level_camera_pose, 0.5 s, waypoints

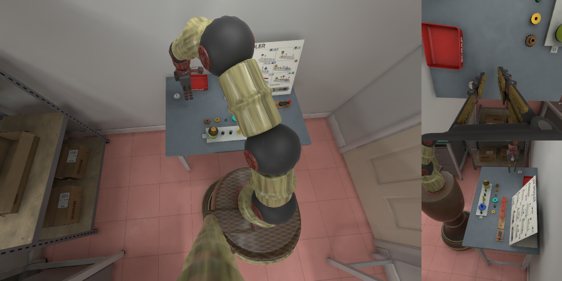R -123 783 579, 0 100 -1, 18 -1 -98, 30. Camera 896, 0 93 36, 100 0 0
R469696395500600499518499402030

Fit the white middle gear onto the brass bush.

R449698407500600500516500401030
